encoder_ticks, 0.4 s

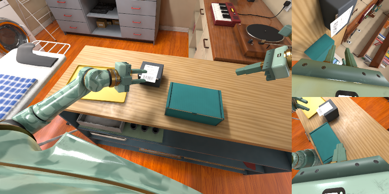R joints 78 44 -68 82 129 -79 -25, 575 -169 1050, 15 65 -75, 97 -22 0, 0. L joints 5 43 -15 124 -137 43 89, 476 183 983, 70 -61 -36, 49 5 87, 31. Torso joints 359. Base. Head 22 56. Camera 125 27 1384, 52 21 -83, 38 -93 0
2938,2554,1273,2977,3511,1144,1765,0,2106,2541,1882,3461,491,2533,3056,31,359,0,0,2048,2299,2681

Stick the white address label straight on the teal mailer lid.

2938,2554,1273,2976,3511,1144,1765,0,2109,2543,1870,3435,524,2514,3030,47,359,0,0,2048,2299,2681
